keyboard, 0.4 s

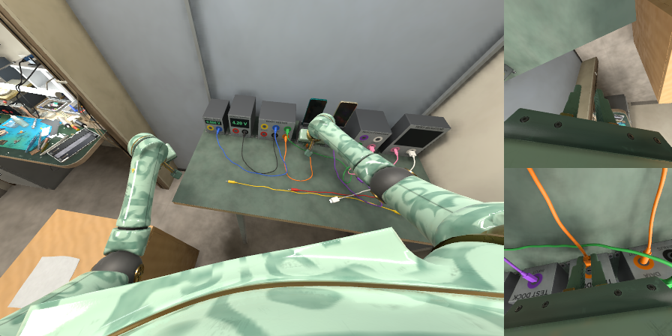R 262 608 537, 7 91 41, -99 1 16, 12. L -343 529 366, -32 87 38, -75 1 -66, 26. Base. Head -11 57. Camera 654, 0 84 55, 100 0 0

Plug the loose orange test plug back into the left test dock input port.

R> d1 r1 s1 i8 q1 l1 x12
